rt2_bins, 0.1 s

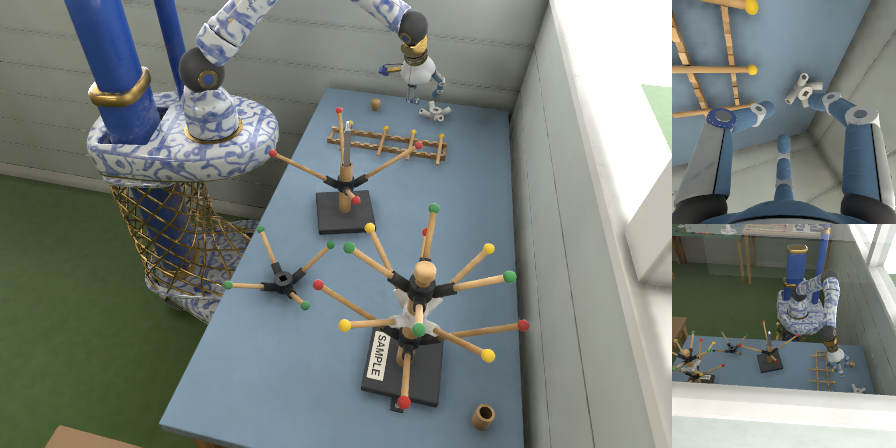R 633 142 140, 23 37 -90, 47 77 44, 51, tips 0 -21 146, 34 20 147, -34 20 147. Base. Camera 469 -1070 819, -4 70 -71, 100 7 1

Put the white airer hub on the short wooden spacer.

0 137 142 117 128 128 128 164 128 128 128 128 128 128 128 128 128 128 128 128
